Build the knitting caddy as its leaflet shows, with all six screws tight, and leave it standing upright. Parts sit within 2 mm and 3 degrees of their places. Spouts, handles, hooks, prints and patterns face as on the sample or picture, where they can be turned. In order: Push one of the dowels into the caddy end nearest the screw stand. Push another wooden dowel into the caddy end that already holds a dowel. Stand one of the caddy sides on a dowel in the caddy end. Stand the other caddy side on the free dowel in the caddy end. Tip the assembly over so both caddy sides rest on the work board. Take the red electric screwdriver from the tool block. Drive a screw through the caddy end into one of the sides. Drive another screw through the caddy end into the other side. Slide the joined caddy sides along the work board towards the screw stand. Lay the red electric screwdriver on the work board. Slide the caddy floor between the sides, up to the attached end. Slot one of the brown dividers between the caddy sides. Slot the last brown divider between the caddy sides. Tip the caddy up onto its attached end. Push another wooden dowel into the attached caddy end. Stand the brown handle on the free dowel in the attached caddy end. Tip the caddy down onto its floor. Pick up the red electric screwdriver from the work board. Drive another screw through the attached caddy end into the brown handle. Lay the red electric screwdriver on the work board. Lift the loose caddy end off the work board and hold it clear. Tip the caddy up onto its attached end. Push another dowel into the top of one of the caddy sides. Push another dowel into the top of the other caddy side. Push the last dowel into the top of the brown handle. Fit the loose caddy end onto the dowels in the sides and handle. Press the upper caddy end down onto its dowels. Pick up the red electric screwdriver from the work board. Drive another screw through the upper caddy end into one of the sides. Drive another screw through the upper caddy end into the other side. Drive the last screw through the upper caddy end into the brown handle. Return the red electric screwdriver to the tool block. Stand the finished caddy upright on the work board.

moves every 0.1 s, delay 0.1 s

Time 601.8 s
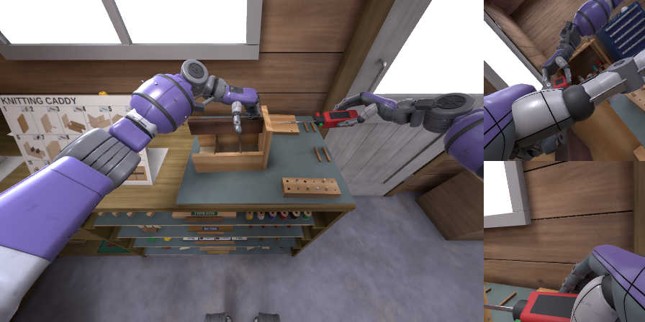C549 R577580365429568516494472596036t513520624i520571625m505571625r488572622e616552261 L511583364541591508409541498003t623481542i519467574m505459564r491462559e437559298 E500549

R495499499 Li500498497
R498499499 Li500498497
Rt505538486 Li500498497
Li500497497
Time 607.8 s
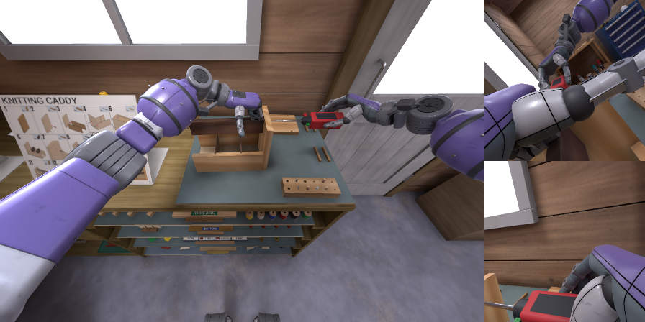C549 R568580364426566513495475597036t515520624i520571625m504571625r487571621e616551262 L513586364541591508409541499011t623481542i522455561m507456562r491462559e439560298 E500549

R496500501 Lm497501506
R497500501 Lm497502504
Lm498504501
Lm500506498
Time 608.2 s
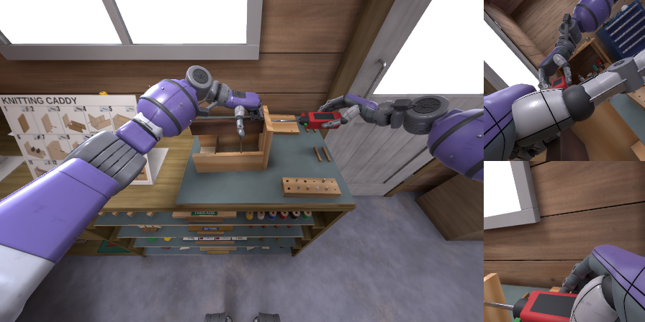C549 R566580364426566513495475597036t515520624i520571625m504571625r487571621e616551262 L513586364541591508409541498010t623481542i523455561m503458567r490462559e439560298 E500549

Lm503505496
Lm504503494
Lm504499494
R499500501t503539486r501495499 Lm503497496
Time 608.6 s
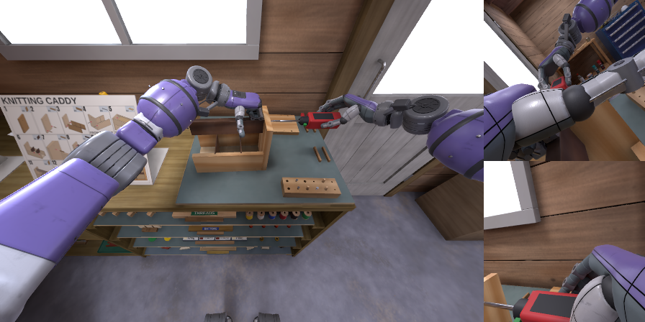C549 R566580364426566513495475597036t515520624i520571625m504571625r487571621e616551262 L513586364541591508409541498007t623481542i523455560m506463562r490462559e439560298 E500549

L499511500m502495500
R498500500 L499512500i500501502m500494504
R497500500 L500512500m497497505
R497501500 L501513500m497500507
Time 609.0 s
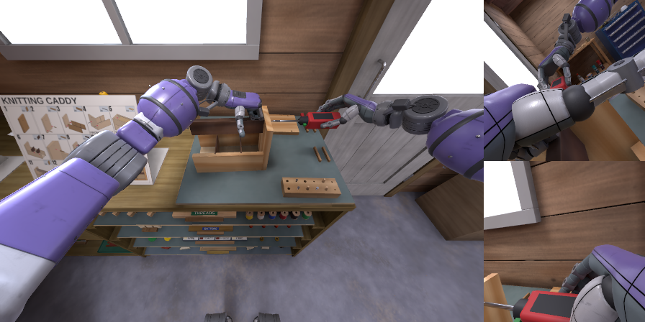C549 R566580364426566514495475597036t515520624i520571625m504571625r487571621e616551262 L513586364541591508409541498010t623481542i523455560m508457561r491462559e440560299 E500549

R496501500 Lm497500507
R496501500 L501513500m497501506
R495501500 Li500501502m498501506
Lm500502504
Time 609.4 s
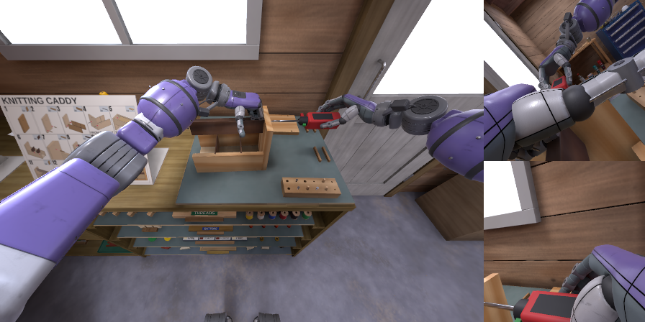C549 R565580364426566514496475597036t514520624i520571625m504571625r487571622e617551262 L513586365541591509409541498009t623481542i523454560m503459566r490462559e440560298 E500549

L502514499m502502501
Lm503500497
R495501500 Lm503498495
Li500500502m503498495
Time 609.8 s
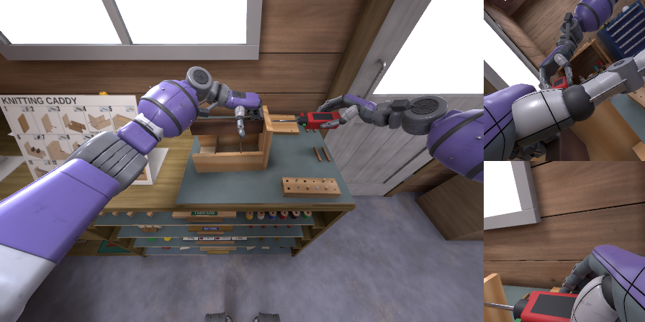C549 R565580364426566514496475597036t513520624i520571625m504571625r487571622e617551262 L514586365542591508409542498008t623481542i523455560m505461565r490462559e440560299 E500549

Lm503497496
Li500500502m502498498
Lm500499500
Lm497502504
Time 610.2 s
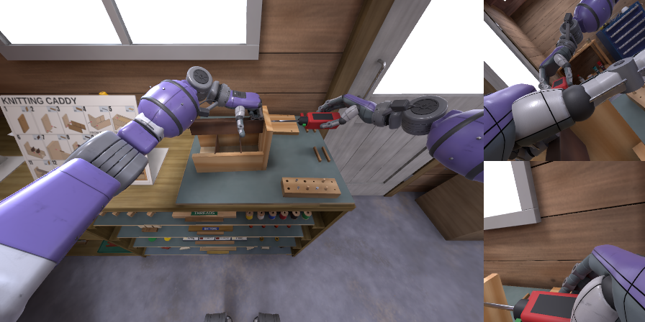C549 R565580364427566514496475597036t513520624i520571625m504571625r487571622e617551262 L514586365542591508409542499010t623481542i523454560m508458560r490462559e440560299 E500549

Li500500501m497502506
Lm497501507
Lm497500507
R495501501t506539486i501479494m500489497 Lm498500506
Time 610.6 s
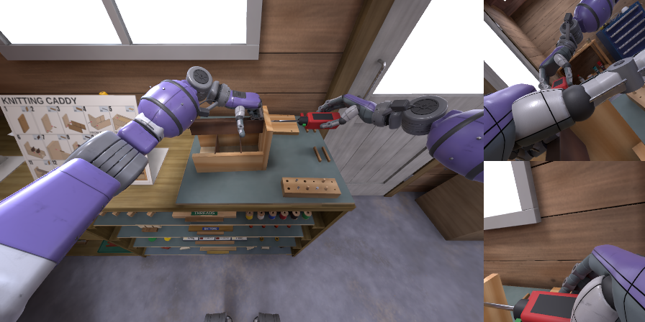C549 R565580364427566514496475597036t513520624i520571625m504571625r487571622e617551262 L514586365542591508409542498009t623481542i523454560m504460565r490462559e440560299 E500549

Lm500500504
Lm503498500
Lm503497497
Lm503497497
